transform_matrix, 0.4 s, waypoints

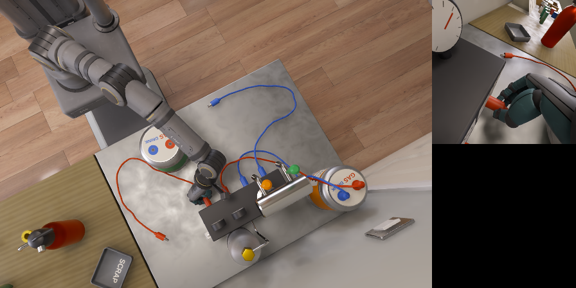R 623 187 64, 36 22 -91, -7 -96 -26, 11, tips 11 28 103, 18 52 106, 4 50 106. Base. Camera 644 215 1146, -15 8 -99, 46 89 0
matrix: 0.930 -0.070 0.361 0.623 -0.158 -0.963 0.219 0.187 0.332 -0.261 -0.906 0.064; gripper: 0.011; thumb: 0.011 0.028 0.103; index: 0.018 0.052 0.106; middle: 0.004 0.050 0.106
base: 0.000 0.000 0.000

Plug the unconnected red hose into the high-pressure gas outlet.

matrix: 0.925 -0.054 0.376 0.634 -0.148 -0.962 0.227 0.191 0.349 -0.266 -0.898 0.066; gripper: 0.001; thumb: 0.018 0.063 0.083; index: 0.016 0.024 0.092; middle: 0.004 0.035 0.098
